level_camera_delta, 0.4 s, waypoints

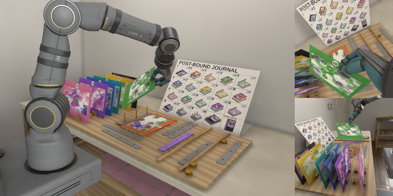R 30 195 926, -63 51 59, 72 66 21, 0, tips 14 37 104, 18 45 105, 4 43 105. Base. Camera 1254, 1 28 96, 100 -5 0

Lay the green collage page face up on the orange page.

R540524494496538538500t505532480i498479488m500487492 B500500500
